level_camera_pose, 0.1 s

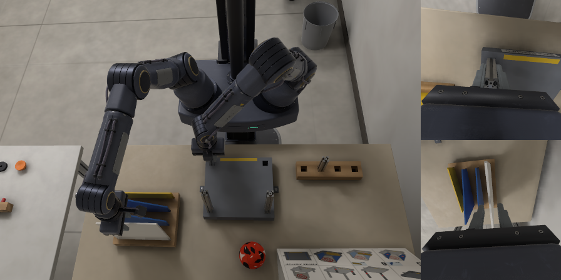R -338 963 243, 0 100 0, -4 0 -100, 27. L -107 1144 516, 0 100 0, 100 0 -4, 20. Base. Camera 2072, -8 89 46, 100 9 0
R415741311500600500496500400027 L473786379500600500600500496020 B500500500

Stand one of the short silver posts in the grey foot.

L473786379500600500600500496040
